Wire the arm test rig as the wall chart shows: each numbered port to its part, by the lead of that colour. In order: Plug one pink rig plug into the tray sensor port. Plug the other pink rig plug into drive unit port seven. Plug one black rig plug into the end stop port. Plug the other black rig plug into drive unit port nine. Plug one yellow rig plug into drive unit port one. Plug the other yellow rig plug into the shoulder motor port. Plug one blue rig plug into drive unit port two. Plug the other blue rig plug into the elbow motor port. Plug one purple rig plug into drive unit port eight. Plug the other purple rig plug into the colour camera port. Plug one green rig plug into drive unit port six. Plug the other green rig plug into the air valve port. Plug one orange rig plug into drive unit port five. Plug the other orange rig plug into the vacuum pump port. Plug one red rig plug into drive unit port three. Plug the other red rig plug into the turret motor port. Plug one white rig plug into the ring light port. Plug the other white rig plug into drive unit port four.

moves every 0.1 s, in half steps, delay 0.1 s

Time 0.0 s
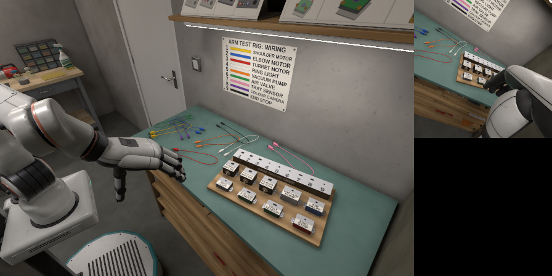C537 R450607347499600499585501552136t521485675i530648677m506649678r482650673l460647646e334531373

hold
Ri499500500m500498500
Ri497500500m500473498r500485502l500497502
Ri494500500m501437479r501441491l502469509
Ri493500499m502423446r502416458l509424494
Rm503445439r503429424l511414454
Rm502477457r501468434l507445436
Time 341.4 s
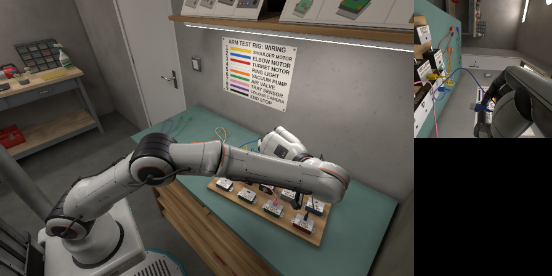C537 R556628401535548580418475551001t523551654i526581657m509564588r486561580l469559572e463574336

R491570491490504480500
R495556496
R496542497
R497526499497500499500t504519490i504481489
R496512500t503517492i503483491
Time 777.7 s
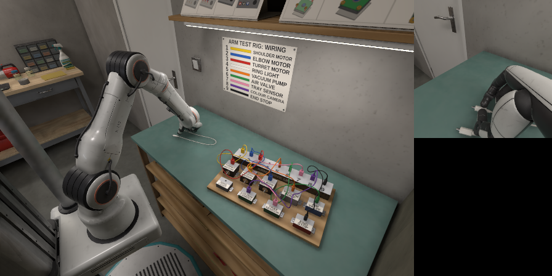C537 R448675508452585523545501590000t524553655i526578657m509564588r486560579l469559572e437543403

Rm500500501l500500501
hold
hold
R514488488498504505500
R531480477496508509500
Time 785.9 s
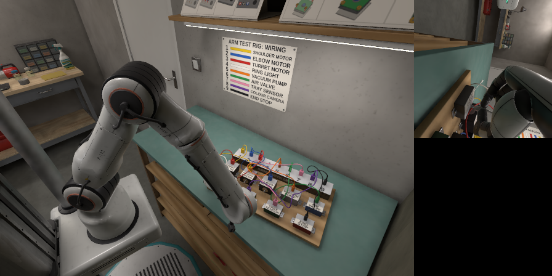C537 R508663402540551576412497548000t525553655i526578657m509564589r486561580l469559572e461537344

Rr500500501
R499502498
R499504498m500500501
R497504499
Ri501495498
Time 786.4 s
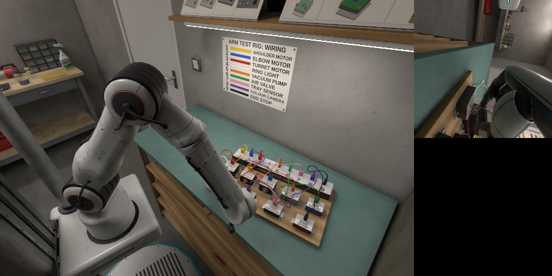C537 R508664402540551576412497548000t525553655i526579657m509564590r486561581l469559573e462537344

R496502497t501506497i501494497
Rt501507497i501493497m500500499r500500499
Ri501493496
R497502499t502508496i501492496
Rt502509496l500500499
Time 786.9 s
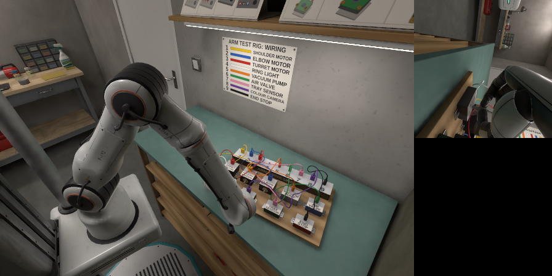C537 R507664402540551576412497548000t524553655i526579657m509564590r486561580l469559573e462537344

Ri502491496
hold
Rt502512494i502488493l501500501
R499502498t503519490i503482489m500500501r500500501
Rt504522488i504480487r499500500
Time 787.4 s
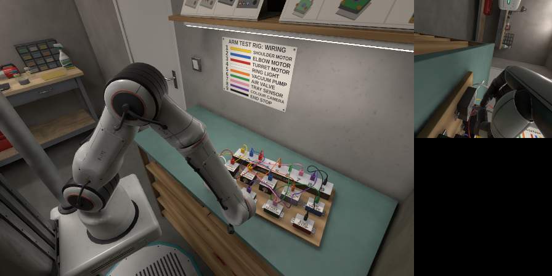C537 R507664402540551576412497548000t524553655i526579657m509564590r486561580l469559572e462537344

R500504496i504479487m500500499
R500506496i502478486m500500499
R500508496l500500499
R501508497r500501499
R499508498
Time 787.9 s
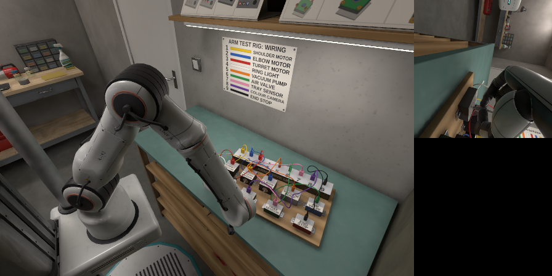C537 R507664401540551576412497548000t523554655i526579658m509564589r485561580l469559573e463538343

R497510499
R500510500
R504510498
R505510497
R504510500
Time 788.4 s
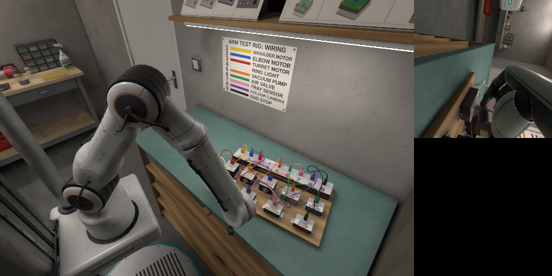C537 R507665401540551576412497548000t522554655i526579658m509564589r485561580l468559572e464539343

R501506502
R498506501
hold
R500508500
R503508496
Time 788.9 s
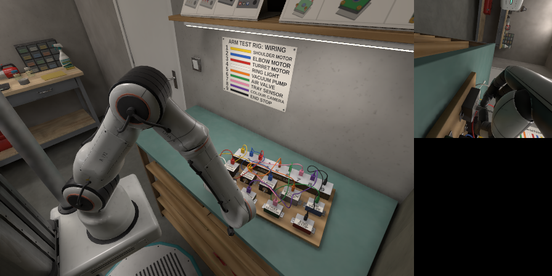C537 R507666402540551576412497548000t523554654i526579658m509564589r485561580l468559572e464539343

R503510496
R501510497
R500500500500500500500
hold
hold
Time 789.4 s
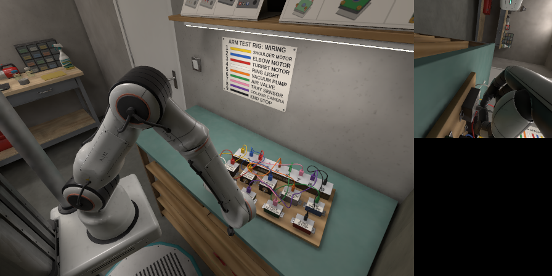C537 R508666401540551576412496548000t523554655i527579658m509564589r485561580l468559572e464539343

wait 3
R497496499t503514493i502485491
R496492500499500498500t501503498i501496498
Rt500499500i501501500
Rt499499499i500502500
Rt499498499i499503500
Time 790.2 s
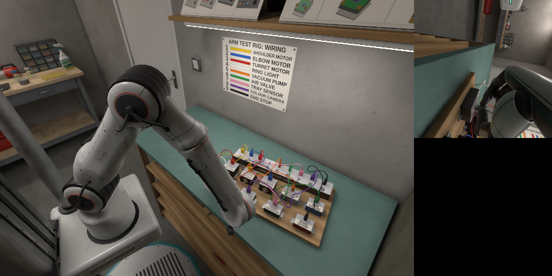C537 R507665402540551576412497548000t524553655i527579658m509564589r485561580l468559572e463538343

R496496497t499497500i499503500
R491486487t500493500i499507500m500499504r500499502l500499502
R485472476t501494500i499507499m500498509r500497508l502496504
R484450474m500497511r500498505l501498507
R486430478501498497500m500499510r501496506l501499505
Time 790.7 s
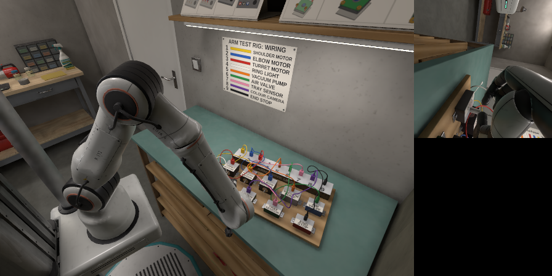C537 R505661398540551576412497548007t523546654i525588657m509562596r486559584l469556575e460536342

R490408485501496493500t501499500m499500507r501497505l501500503
R495402494500494487500m500500503l500501504
R496434497501486468500m500501502r500500503l500501504
R496472497503478449500r499500502l500500502
R497496495504476442500r499501502l501500502
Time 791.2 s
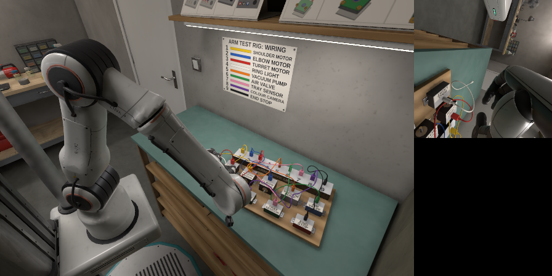C537 R504640395543543579410514541009t524545654i525589657m509561604r486556591l469557582e441525343

R497500495504476444500r500501502l501499501
R496502493502476443500m500500501r500501502l501499502
R496502493500474444500
R496502493499474442500
R498502492498474445500
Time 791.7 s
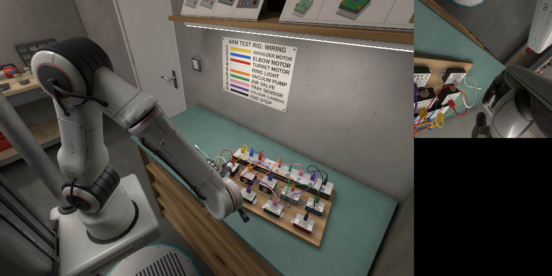C537 R503639394538516591424561521009t524545654i525589657m509562605r486557594l470556584e438524343

R498500492496472445500
R499498494496472444500
R500498496496472444500
R500498496495470446500
R502498495495468446500
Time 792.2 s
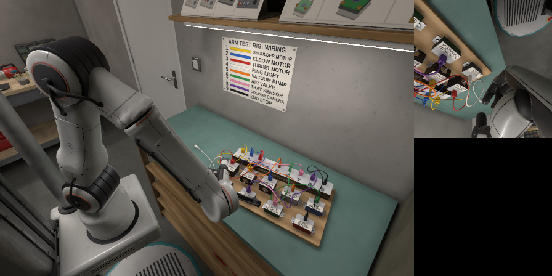C537 R501639393516502599463593504009t524545654i525589657m509562605r486557594l470556585e436524342

R502496495493468447500
R502494495493468447500
R501494497491468448500
R501494497491468448500
R501492497492466450500
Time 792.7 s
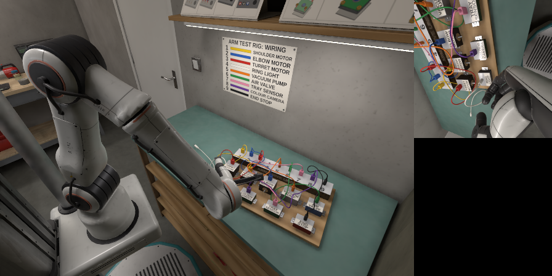C537 R500638391485508599513599494009t524545654i525589657m509562605r486557594l470556585e434523343

R502492499490464451500
R500492500490464451500
R500492500490464451500
R498490501489464452500
R498490501489462452500
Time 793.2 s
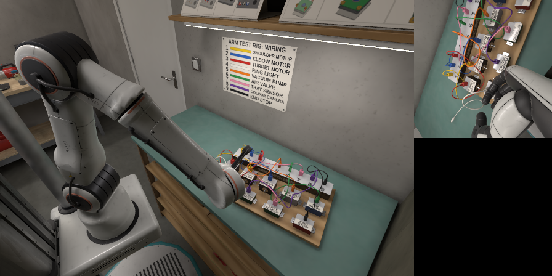C537 R500637390460529587558581500009t524545654i525589657m509562605r486557594l470556585e431522344

R496490502489462452500
R496490502489462452500
R495490503488460455500
R495490503486460455500
R495490503486460455500
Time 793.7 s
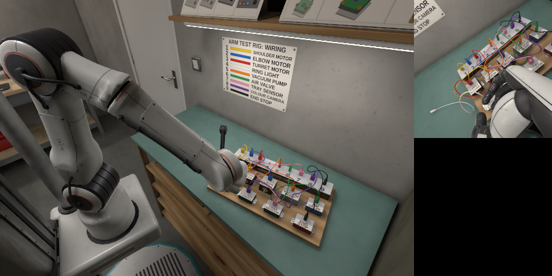C537 R498637390450559563585549521009t524545654i525589657m509562605r486557594l470556585e423520347

R493490504487460457500
R493490504486458455500
R490492503486456455500
R490492503485456458500
R490494503486458460500
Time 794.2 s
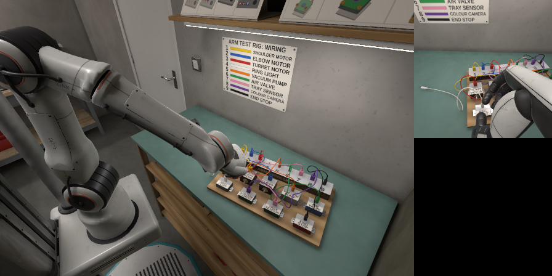C537 R497636389461586534583517552009t524545654i525589657m509562605r486557594l470556585e413519348

R489494506486458460500
R490496523489460461500
R493498547497466468500
R501504580510480481500
R505510610522496495500
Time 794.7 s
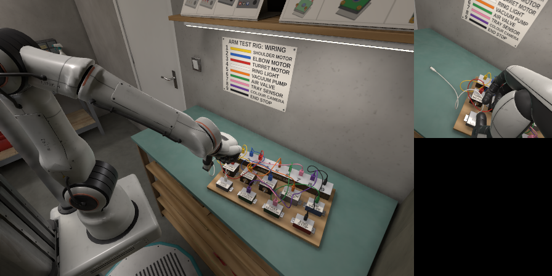C537 R497635396485598516561497579009t524545654i525589657m509562605r486557594l470556585e403519348

R503516623525504505500
R495518624527506509500
R489522623525510509500
R483530619522512511500
R473540613518514513500
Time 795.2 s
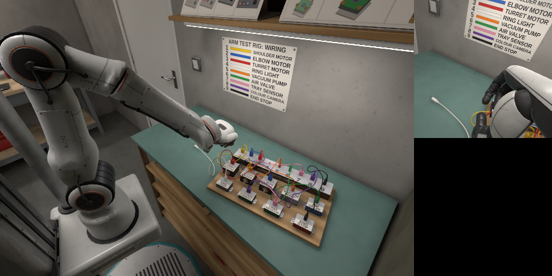C537 R495641430480592534564486575009t524545654i525589657m509562605r486557594l470556585e417519352

R465550611515518515500
R455558600510518515500
R449564585506518515500
R450566564501516515500
R456564545500514513500
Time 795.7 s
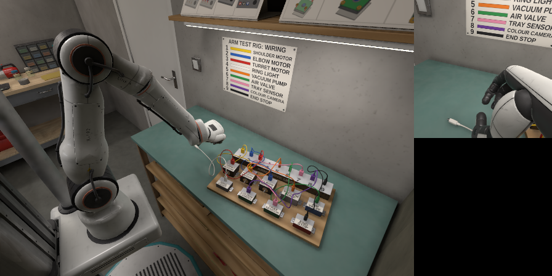C537 R484656458472586543575491565009t524545654i525589657m509562605r486557594l470556585e430523365

R471558526500510509500
R484554513
R493542504
R497530499500502500500
R500514496
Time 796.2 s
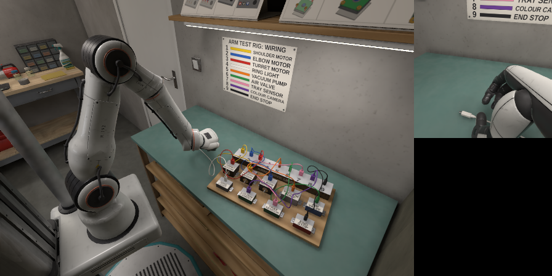C537 R478671464470585543579496562009t524545654i525589657m509562605r486557594l470556585e438529377

R501502497
hold
hold
R492510506t500501500i500498499
R487520514501498502500t501506498i501494497m500500497r500501498l500500498
R484526517500496500500t500502500i500498499m499500500r500501500l501500500
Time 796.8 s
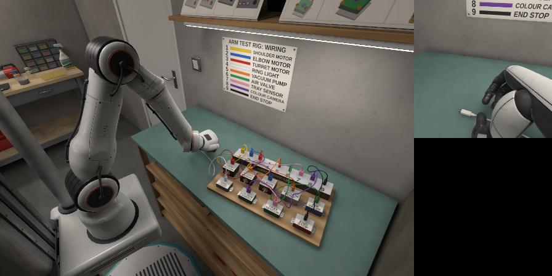C537 R477673464470585544579496561009t524545654i525589657m509562605r486557594l470556585e439530379

R484524517500496500500t500506498i501494498m500500497r500501497l500500498
R486520512t500499501i500500501m500500502r500500501l500500501
R488514508t500504499i500496499m500500498r500500498l500500498
R489508510502500499500t499497502i499503502m500500502r500499502l500500502
R488506511t500497501
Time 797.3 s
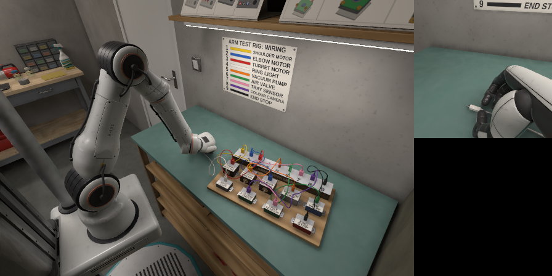C537 R473679469468585543577497563002t525550654i526584655m509561604r486557592l470556583e442534385

R489506510
R492504506
hold
Rt499497502
hold
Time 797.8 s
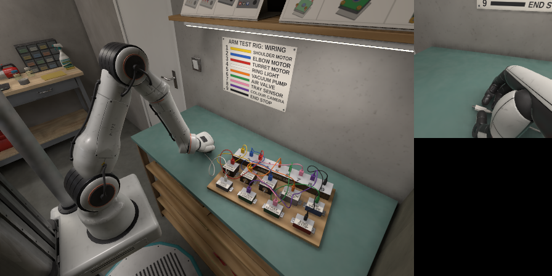C537 R471680471468585543577497563004t525548654i525586657m509561605r486557594l469556585e442535387

hold
Rt499504502i501495500
Rt499504501
R497502499i500495500
Rt499503501i500495500
Rt499502501i500495500
Rt499498500i500499499
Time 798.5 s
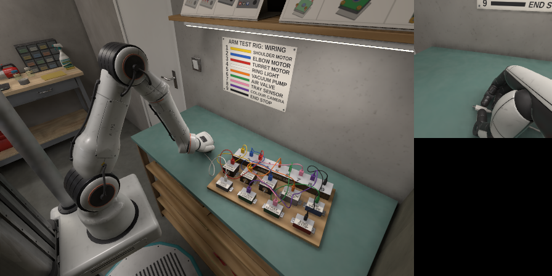C537 R471680471468585543577497563000t525552654i526581657m509561605r486557594l469556585e442535387

R499502498t500505496i502493495m500500498r500501498l501500498
Rt501513493i503486491m500500496r500500496l501500496
R502494495t502519490i504481488m500500495r500500496
R503486492i503483490m500500495r500500496l501501496
R503476489t502518491i503483491m500500495r500500496l501501496
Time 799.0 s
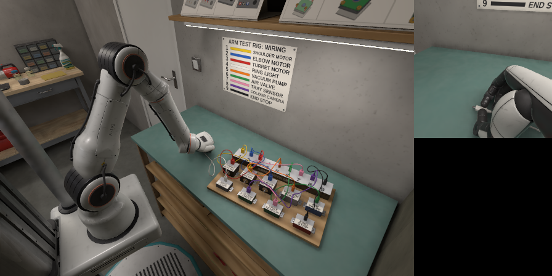C537 R471679471468585543577497563000t525552653i526578655m509561600r486557590l470556581e441535387

R504472487t502514494i502487494m500500496r500500496
R506470486t501510496i499491496m500500496r500501496l500501497
R504472487t501509496i499492496m500500496r500501496l500501497
R503480492m500500496r499501496l500501497
Ri501492496m500500496r499501496l500501497
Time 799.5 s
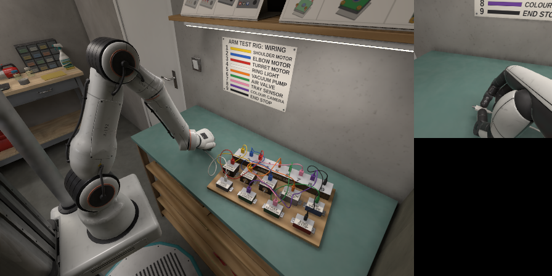C537 R473672468469585543577496563000t525553654i527578657m509562593r487558584l470558576e438531381

hold
Rm500502498r500502498l500501498
hold
R501496497
R503480492m500501499r499502499
R506460486
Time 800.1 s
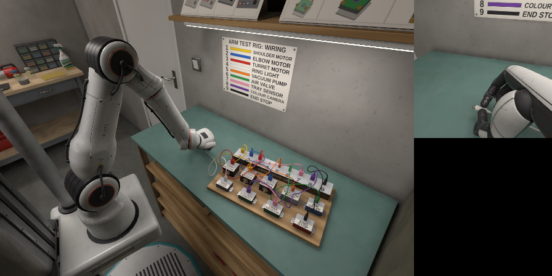C537 R473672468469585543577497563000t525553654i526578656m509563589r486559580l469559573e438530381

R509442478t502510495
R509426475
R511406469501498502500t502512494i502490495
R514394466498498501500t503514492i503488493
R512402467495498498500t503516491i503486492
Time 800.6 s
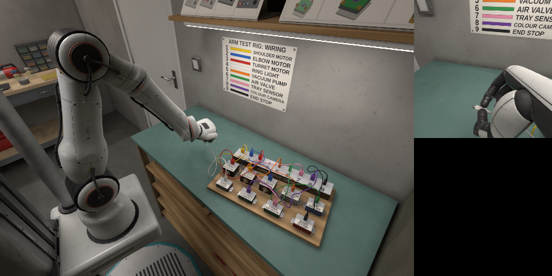C537 R476652462469584544577496563000t525553654i526578656m509564589r485561579l469559572e427523367

R510414472493498495500t503518490i503484490
R510422477489498492500t503520489i502482489
R508432480486496491500i503482489
R505444484486496489500t504522488i504481489
R504452487485498488500
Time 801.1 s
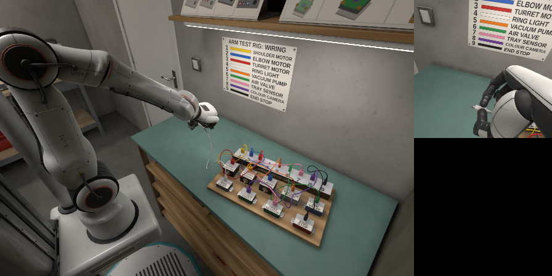C537 R479630455475590536576496564000t525553654i528578657m509564589r485561579l469559572e410519351

R505452488484498486500
R504452487484498486500
R508452485483498484500
R515454481482498482500
R520456478479498482500
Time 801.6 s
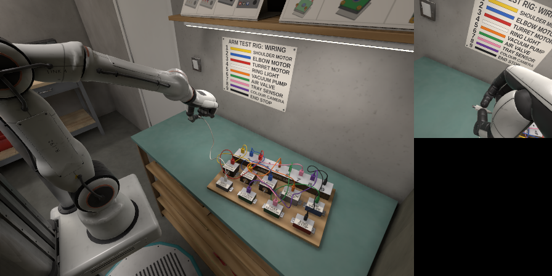C537 R482618450488597523575494566000t525553654i526578657m509564589r485561579l469559572e402519343

R520458478478498480500
R532462474475498477500
R564476458466496470500
R593490445461496464500
R605500441459498460500
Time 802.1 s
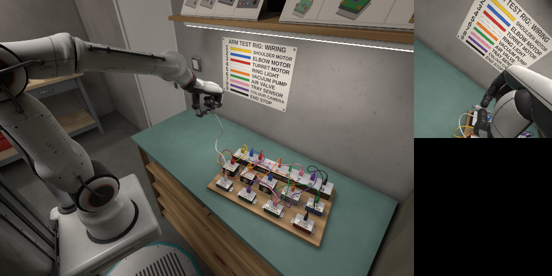C537 R495609441511599499572493569000t525553654i526578657m509564589r485561579l469559572e400520340

R607504437458498459500
R603504438459498460500
R599504439459496460500
R597504443461496459500
R593506445464498460500
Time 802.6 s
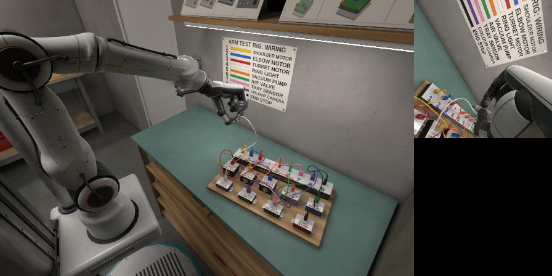C537 R525609423544583465568494573000t525553654i526578657m509564589r485561579l469559572e408519348

R586514453465498464500
R579526461467498467500
R574538473470496468500
R561568500479496477500
R550602523488498486500
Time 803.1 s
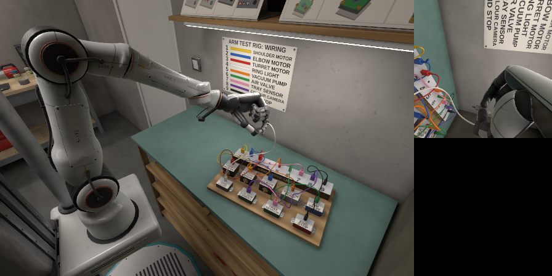C537 R548615412565555447565497576000t525553654i526578657m509564589r485561579l469559572e420520359

R543614534
R536612535
R531602529
R522590520
R510576511
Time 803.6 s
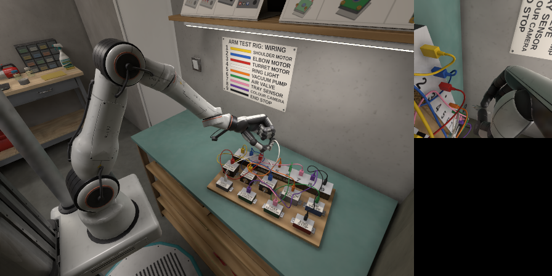C537 R559643420566551445565497576000t525553654i526578657m509564589r485561579l469559572e442532379

R503562505
R500546500
R499532498t502517491i504482490r500501499l500500499
R499516498t502513494i503486493m500501498r500502498l500501498
R499504498t501510496i502489495l500501499
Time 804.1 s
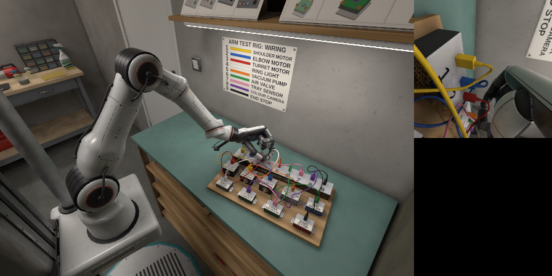C537 R560657422567550445565497576000t524553655i526578657m509564589r486561579l468559572e450539386

Rm500500499
Rt501511495m500499501r500499501
hold
hold
R498498496499500498500
hold
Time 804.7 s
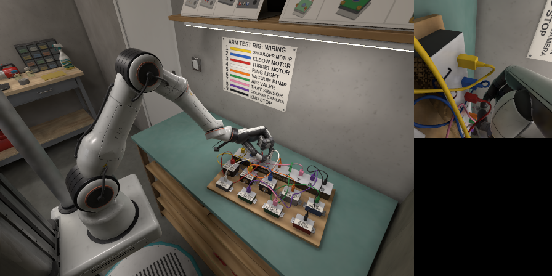C537 R560657422567550446564497576000t524553655i526577657m509564588r486561579l468560571e451540387

Rm500500501l501499501
hold
hold
R501500497t501509496i502491496
R501504497501500502500t501508496i502492496
R500508496t501507497i501493497
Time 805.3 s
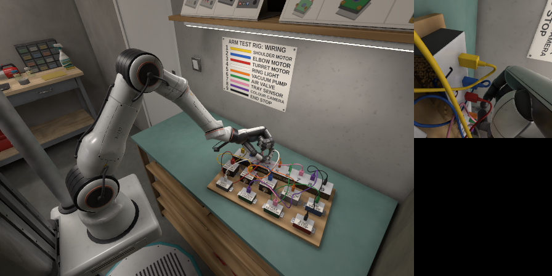C537 R560657421567550445564497576000t524552655i526577657m509564589r486561579l468559572e451540387

R500508496
R500508496t501506497i501494497
R501506497
R499506498
R499506498i501495497
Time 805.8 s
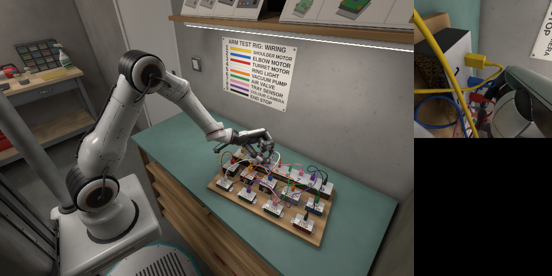C537 R561660421567550445565497576000t524552655i527577658m509564589r486561579l468559572e452541387

R497506499m500500501r500500501
R497508499498500501500i501494497
Rt501507497i501493496
Rt501508497i501492496r499500499
Rt501509496m500500499
Ri502491495
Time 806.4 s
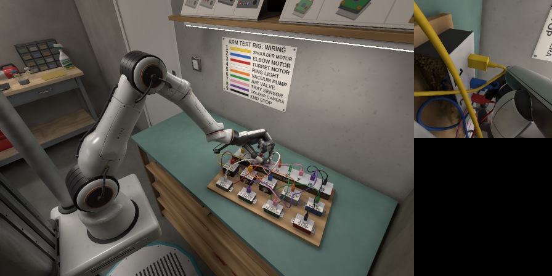C537 R561661421567551445565497576000t524553655i526578657m509564590r486561580l468559572e453542388

R499502498t502510496i502490495
Rt503515493i503485492m500500501r500500501l501500501
R496502497t504522489i504479487
Rt504522488i504478486
R494504497r500500499l501500500
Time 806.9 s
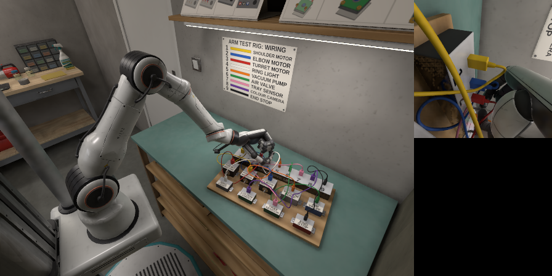C537 R561661421567551445565498576000t523553655i527578658m509564590r485561580l469559573e453542388

R496504497t504523488m500500499
R496508497
R495510498
R497512499
hold
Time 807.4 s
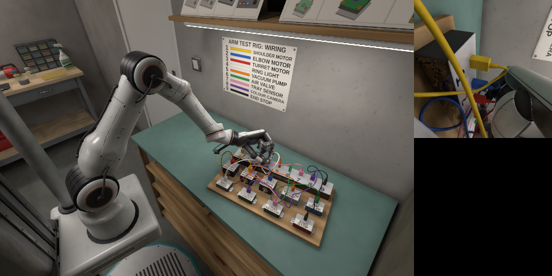C537 R560661421567551445565497576000t523554655i526578658m509564589r485561580l469559573e453542388

R495512496
R496512493
R496514493
hold
R498516496
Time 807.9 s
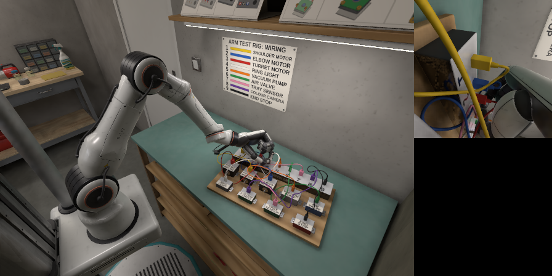C537 R561662421567551446564497576000t523554655i526578658m509564589r485561580l469559573e453542388

hold
R499500498500500500500
R501498497
hold
hold
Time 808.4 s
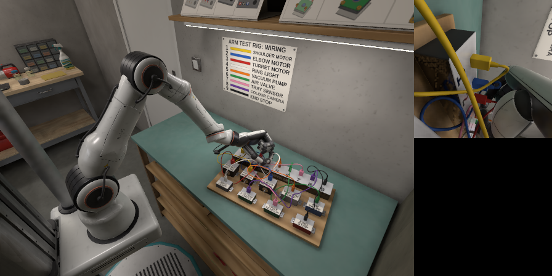C537 R561662421567551446564497576000t522554655i526578658m509564589r485561580l469559573e453542388

hold
hold
R502502499
hold
R499502498
R497502499
